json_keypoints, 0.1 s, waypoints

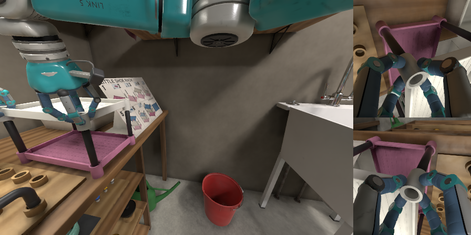R 500 87 186, 32 -5 -95, -20 97 -12, 24, tips 0 -19 123, 21 0 123, 0 18 123, -17 0 123. L 656 327 182, 28 -40 -87, 95 24 19, 24, tips 0 18 123, 21 0 123, 0 -19 122, -20 0 123. Base. Head -21 20. Camera 164 -33 278, 88 -34 -34, -36 -93 0
{"right": {"points": [462.5, 93.5, 300.1, 504.8, 65.9, 189.1, 496.1, 108.4, 183.8], "thumb": [0.0, -18.9, 123.3], "index": [21.3, 0.0, 122.7], "middle": [0.0, 18.2, 123.1], "ring": [-16.9, 0.0, 122.9]}, "left": {"points": [622.9, 375.5, 286.1, 677.3, 332.4, 185.8, 635.5, 321.6, 177.4], "thumb": [0.0, 18.4, 122.7], "index": [21.2, 0.0, 123.0], "middle": [0.0, -19.0, 122.5], "ring": [-20.3, 0.0, 123.1]}, "base": [0.0, 0.0, 0.000], "head": [-0.367, 0.343]}

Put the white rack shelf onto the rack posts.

{"right": {"points": [462.5, 94.9, 281.7, 503.4, 72.7, 170.1, 497.7, 101.2, 166.2], "thumb": [-1.0, -5.7, 117.3], "index": [9.2, -1.0, 117.7], "middle": [-4.0, 1.4, 115.1], "ring": [0.8, -1.0, 113.1]}, "left": {"points": [623.7, 376.8, 268.2, 671.4, 330.2, 167.2, 642.8, 323.0, 161.6], "thumb": [0.0, 7.2, 117.3], "index": [5.4, 1.0, 115.7], "middle": [-2.0, -4.1, 115.5], "ring": [-2.6, 1.0, 114.2]}, "base": [0.3, 0.0, 0.000], "head": [-0.365, 0.343]}
